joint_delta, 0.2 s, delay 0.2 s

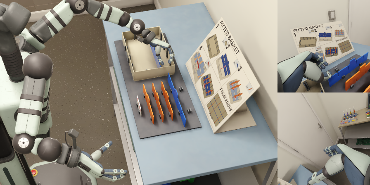R joints 164 -7 -106 137 -81 -7 62, 315 -453 365, 92 30 -26, 20 -92 -34, 81, tips 13 -10 103, 18 89 104, 3 90 105, -11 90 102. L joints 121 19 12 74 -29 -13 3, 663 116 129, 0 -65 -76, -98 15 -12, 19, tips 13 -23 105, 17 -55 105, 3 -55 105, -11 -55 102. Torso joints 699. Base. Camera 226 -1112 1432, 16 63 -76, 96 -27 -2

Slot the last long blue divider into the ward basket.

L486391557493577567562501t500499500i500500500m500500500r500500500 B500500500
